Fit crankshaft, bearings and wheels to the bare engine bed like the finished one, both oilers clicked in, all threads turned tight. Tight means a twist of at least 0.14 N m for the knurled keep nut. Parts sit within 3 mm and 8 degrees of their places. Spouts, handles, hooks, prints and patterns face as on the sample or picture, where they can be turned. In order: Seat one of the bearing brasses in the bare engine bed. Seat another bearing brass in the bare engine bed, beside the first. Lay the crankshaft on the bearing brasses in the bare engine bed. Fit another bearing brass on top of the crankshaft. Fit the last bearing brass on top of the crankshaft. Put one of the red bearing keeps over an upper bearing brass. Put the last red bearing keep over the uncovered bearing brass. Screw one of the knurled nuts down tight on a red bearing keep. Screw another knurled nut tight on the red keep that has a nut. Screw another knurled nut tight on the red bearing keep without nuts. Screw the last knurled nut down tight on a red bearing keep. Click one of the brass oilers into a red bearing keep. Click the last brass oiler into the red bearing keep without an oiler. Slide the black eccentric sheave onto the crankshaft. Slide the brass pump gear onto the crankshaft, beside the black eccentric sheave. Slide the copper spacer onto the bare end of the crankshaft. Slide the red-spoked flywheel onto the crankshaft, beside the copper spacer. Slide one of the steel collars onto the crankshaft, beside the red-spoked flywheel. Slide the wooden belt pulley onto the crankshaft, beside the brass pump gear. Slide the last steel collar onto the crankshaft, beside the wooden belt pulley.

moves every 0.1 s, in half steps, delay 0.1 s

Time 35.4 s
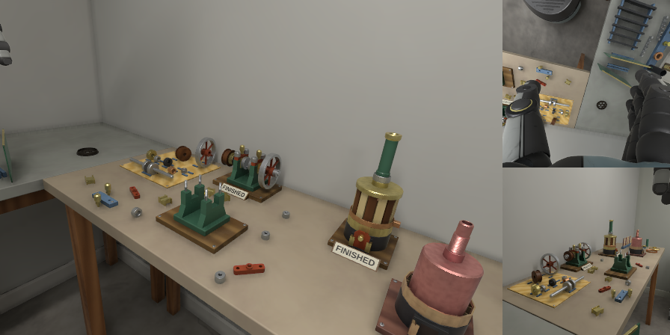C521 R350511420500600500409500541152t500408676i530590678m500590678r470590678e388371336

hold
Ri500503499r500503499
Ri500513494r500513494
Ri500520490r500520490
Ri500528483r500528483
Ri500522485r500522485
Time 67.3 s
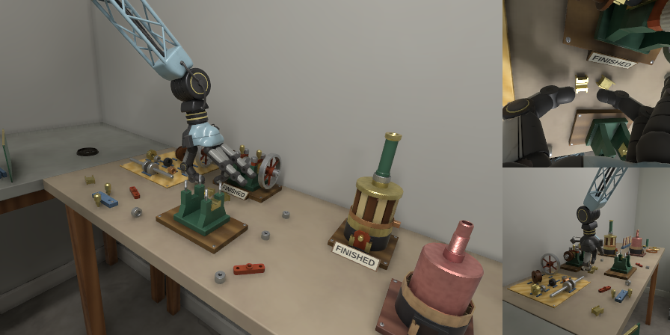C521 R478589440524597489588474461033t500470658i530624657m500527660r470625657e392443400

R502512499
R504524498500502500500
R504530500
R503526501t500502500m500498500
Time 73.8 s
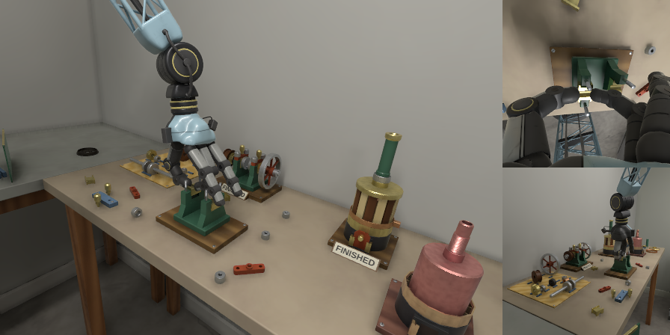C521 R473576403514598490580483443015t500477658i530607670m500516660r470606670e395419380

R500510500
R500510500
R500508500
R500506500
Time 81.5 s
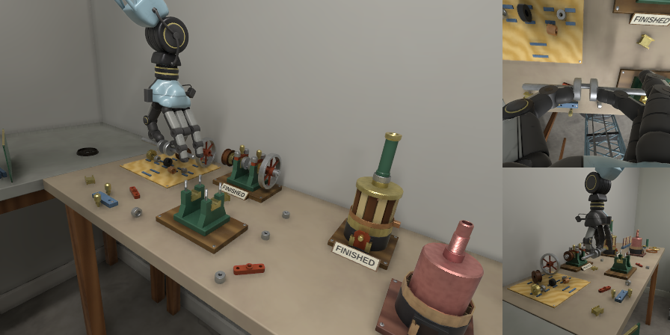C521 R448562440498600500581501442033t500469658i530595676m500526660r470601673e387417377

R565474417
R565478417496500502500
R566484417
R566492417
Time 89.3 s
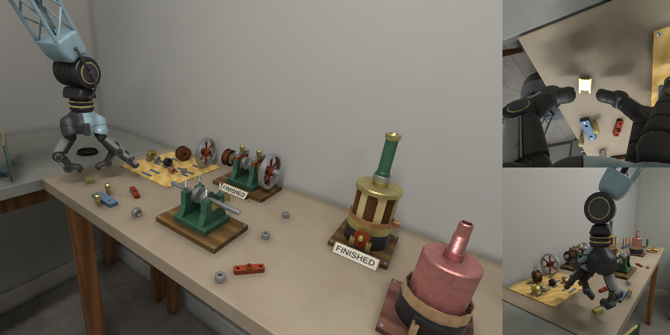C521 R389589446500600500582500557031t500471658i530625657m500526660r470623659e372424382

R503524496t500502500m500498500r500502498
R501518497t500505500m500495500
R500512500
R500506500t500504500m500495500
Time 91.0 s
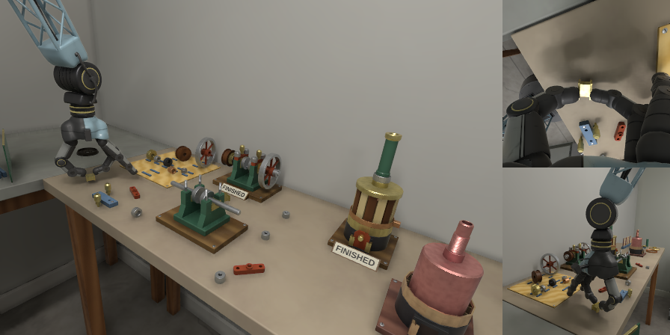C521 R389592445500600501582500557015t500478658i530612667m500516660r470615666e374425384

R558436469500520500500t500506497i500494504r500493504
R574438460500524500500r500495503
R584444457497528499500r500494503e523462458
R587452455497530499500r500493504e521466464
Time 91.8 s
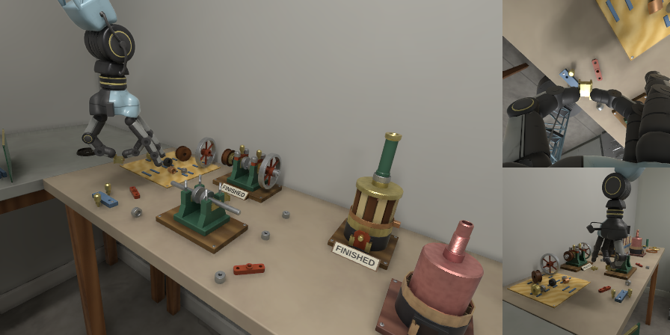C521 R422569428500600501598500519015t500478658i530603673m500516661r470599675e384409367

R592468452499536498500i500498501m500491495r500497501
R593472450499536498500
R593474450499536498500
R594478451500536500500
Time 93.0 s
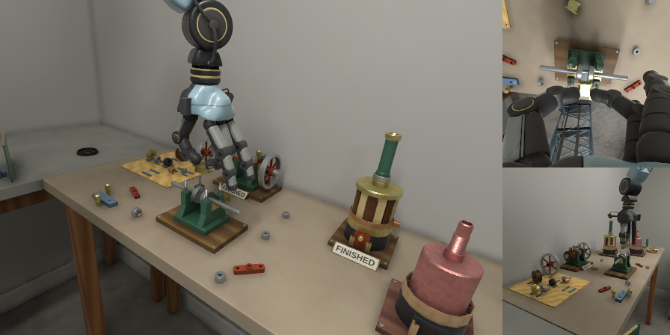C521 R481559396501600501585500448015t500478658i530601674m500516661r470595676e407406361

R526530486499508498500
R509520495
R500506500502502499500
R500500500
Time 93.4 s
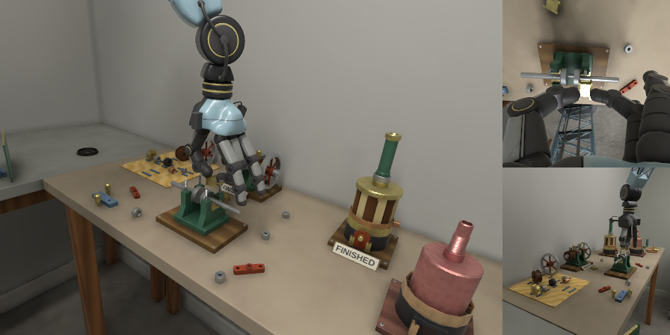C521 R486564394501600501582499443015t500478658i530601674m500516661r470595676e412409365

R500498500500500500500
hold
hold
R500500500
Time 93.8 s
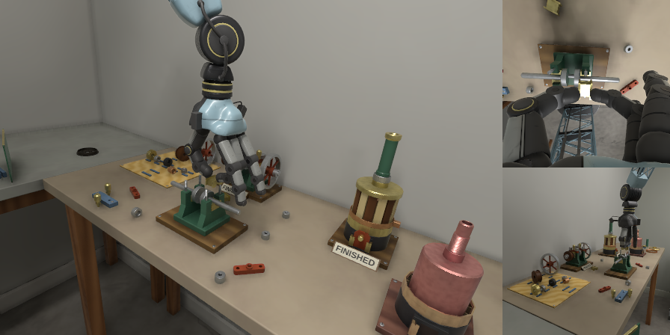C521 R486564394501600501582500443015t500478658i530601674m500516661r470595676e412409365

R500504500501500497500
R498510501500500496500
R498512501500500496500
R500512500
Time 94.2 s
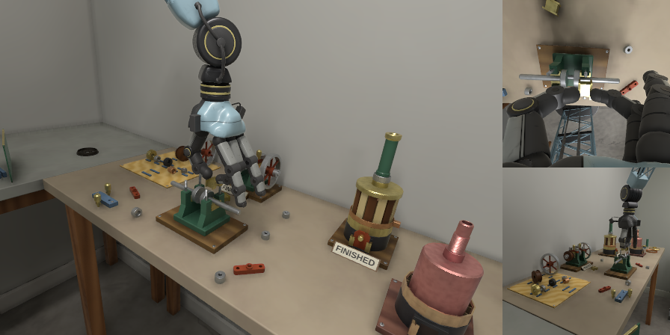C521 R486566394503600501582498443015t500478658i530601674m500516661r470595676e412410366

R500510500
R500510500
R500510500
R500510500
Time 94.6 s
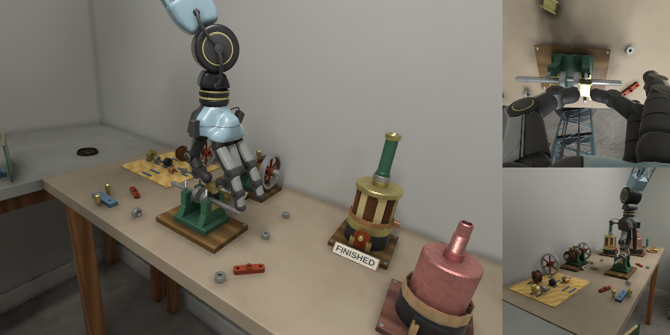C521 R486568394504600501582497443015t500478658i530601674m500516661r470595676e413411367

R500510500
R500510500
R500510500
R500512500
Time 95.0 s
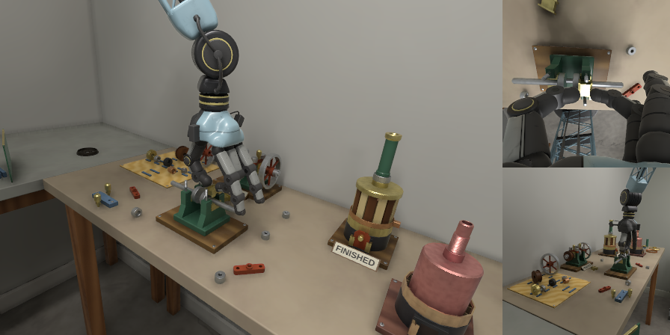C521 R486570394504600501582497443015t500478658i530601674m500516661r470595676e414412368

R499512498
R500510500
R500510500
R500498500
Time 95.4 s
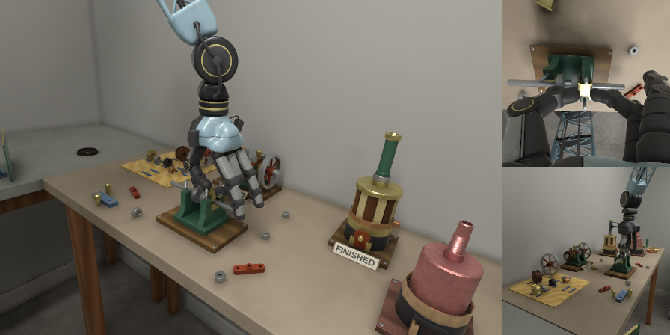C521 R486573394504600501582497442015t500478658i530601674m500516660r470595676e415413370

hold
hold
hold
hold
hold
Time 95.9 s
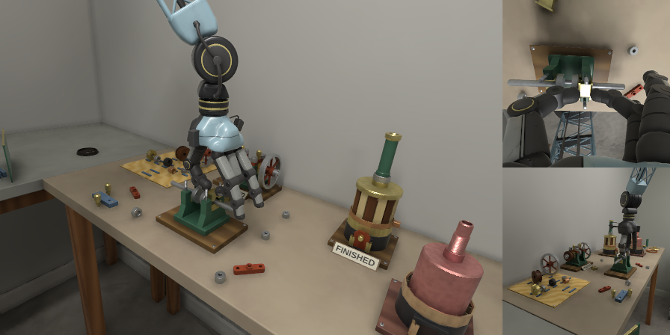C521 R486572394504600501582497442015t500478658i530601674m500517660r470595676e415413369

Rt500503499i500499500m500494497
Rt500501500i500499500m500498500
Rt500499500i500501500m500501500
hold
Rt500498500m500502500
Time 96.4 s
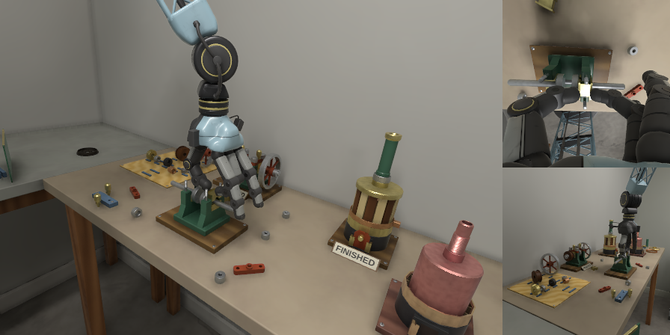C521 R486572394504600501582497443015t500478658i530601674m500516661r470595676e415413369

Rt500496500i500510494m500506500r500513493
Rt500496500i500515490m500507500r500517491
Ri500512491r500517490
Rt500499500i500507495r500516489
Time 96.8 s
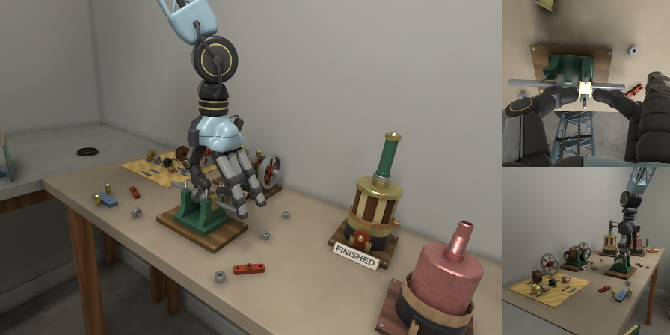C521 R486572394504600501582497443023t500475658i530610669m500521661r470605671e415413369

Ri500507494r500513490
Ri500509492m500500499r500510492
hold
hold
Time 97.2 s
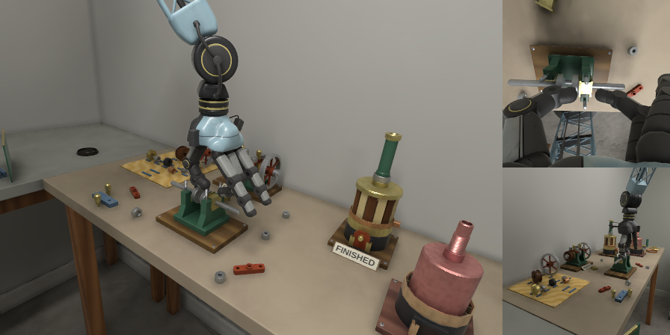C521 R486572394504600501582497443027t500474658i530618662m500524661r470621660e415413369

Rr500501499
Ri500501499
R500494500
R500474500
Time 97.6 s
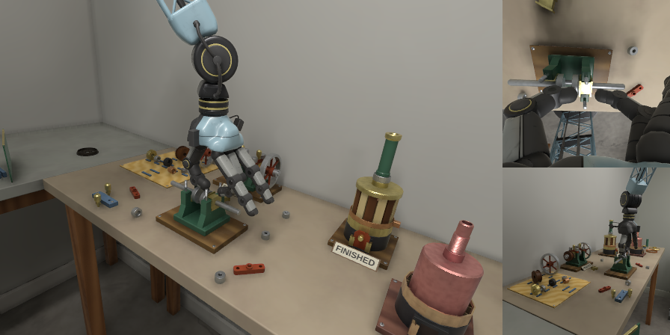C521 R486572394504600501582497443026t500474658i530624657m500524660r470624657e415413369

R501456506500490500500t500497500m500503500
R503450523501456502500t500494500m500506500
R504458541502422504500t500493500m500507500
R506474549504408503500
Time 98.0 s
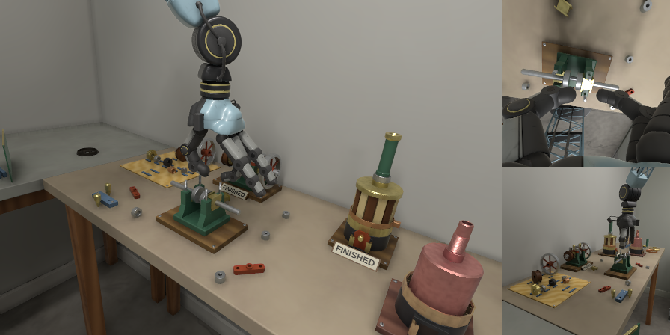C521 R486564397503600503592498462033t500471658i530624657m500528660r470624657e413409364

R505486552505406502500m500502500
R505494552505406502500
R506500549506406499500
R505502547508404498500
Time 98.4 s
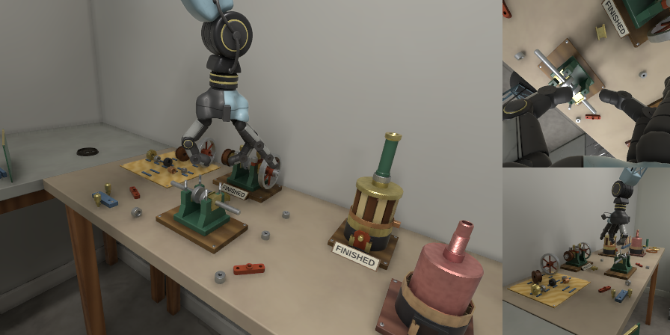C521 R487561408499600506595499532040t500467658i530624657m500531660r470624657e422407359

R504504546511404499500
R506506545511406499500e548512492
R506510545512408496500
R503510548513406495500
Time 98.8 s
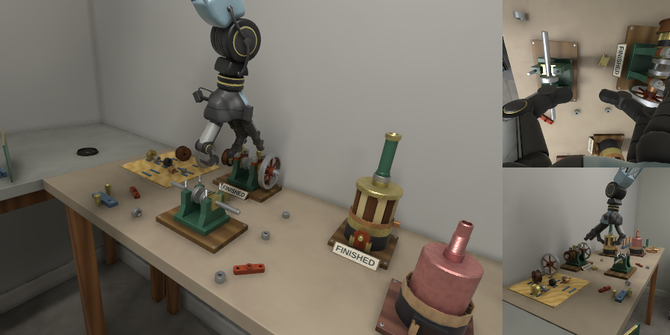C521 R488562419494599510550494586041t500467658i530624657m500531660r470624657e432409357

R505512547514406492500
R508520548514406492500
R505530547514410492500
R504548541514418492500
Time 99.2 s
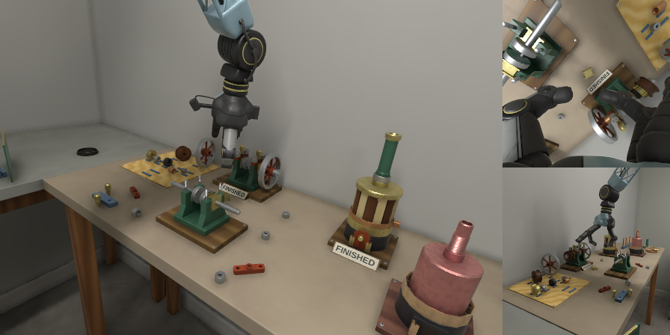C521 R489565429491599514481484597041t500467658i530624657m500531660r470624657e443414356

R503566530512436493500
R502580517510466497500
R501580506504490500500
R499566498
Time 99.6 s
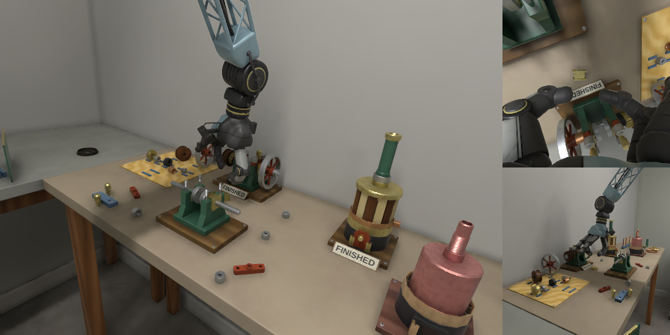C521 R490580435488598517445479581041t500467658i530624657m500531660r470624657e456423359

R499548498
R499524498
hold
hold
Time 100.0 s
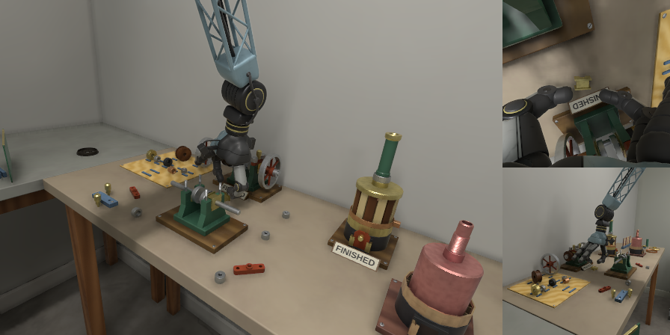C521 R490589435488598517446479581041t500467658i530624657m500531660r470624657e461430362

hold
R499514503
R498526501499500498500
R498532501
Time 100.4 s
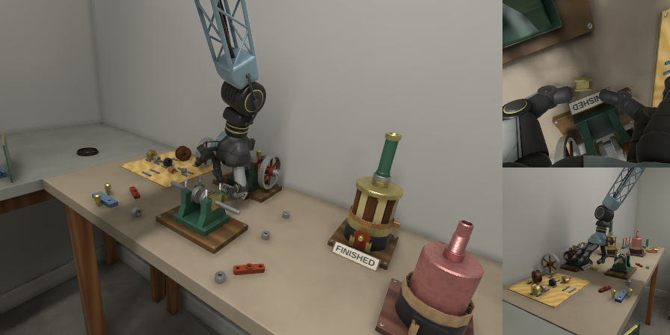C521 R490590435488598517446479581041t500467658i530624657m500531660r470624657e461430362

R498528501t500504500m500498500
R498520501t500507500m500495500e502512512
R500512500e499506507
R500506500m500495500e499502503
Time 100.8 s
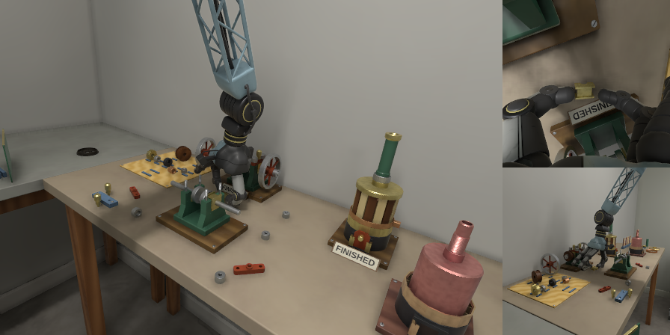C521 R489596435489598517446480581034t500471658i530624657m500528660r470624657e463434365

Rm500495500
R500502500t500502500m500495500
Rt500503500m500495500
Rt500503500m500495500
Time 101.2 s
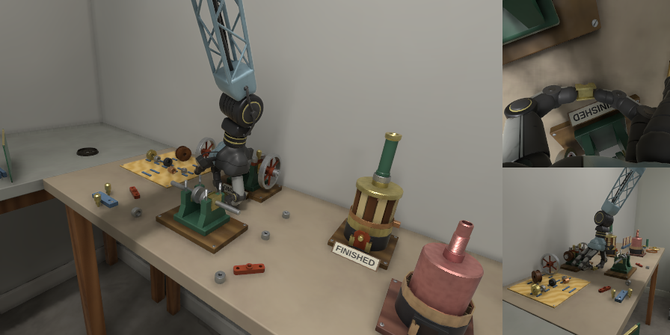C521 R489596435489598517446480582026t500473658i530624657m500523660r470624657e463434366

Rt500504499m500495500
Rt500500499i500499501m500499499r500499501
Ri500496504m500499499r500494505
Rt500502499i500495505m500497499r500493506
Ri500493506r500492506
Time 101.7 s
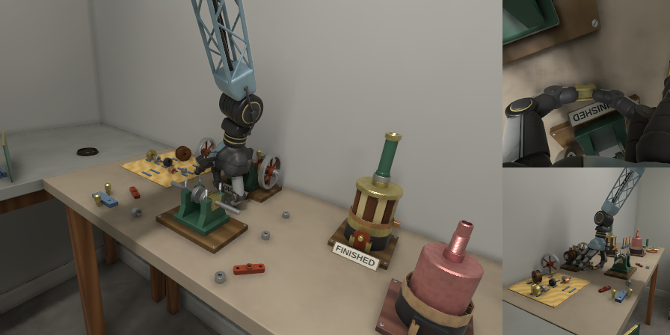C521 R489597435489598517446480581021t500475658i530624658m500520660r470623658e463434366

Ri500493506r500493505
Ri500495504m500497499r500494504
Ri500496503r500496503
Ri500499500r500497502
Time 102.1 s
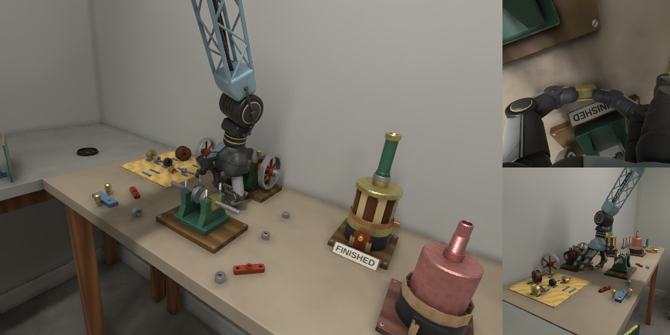C521 R489597435489598517446480581020t500476658i530616664m500519660r470614665e463434366

R492500502i500499500
R484500504500502500500i500498501
R473500505500506500500i500496502
R469500505500510500500
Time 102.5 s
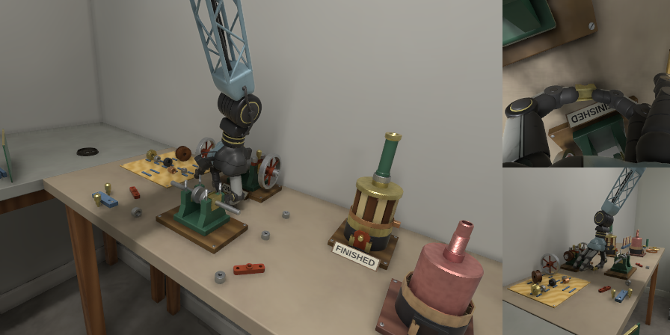C521 R488597435489598517446480582019t500476658i530614665m500519660r470611667e462434366

R467500506500518500500
R470500507500526500500
R476500506500528500500
R481500503500526500500
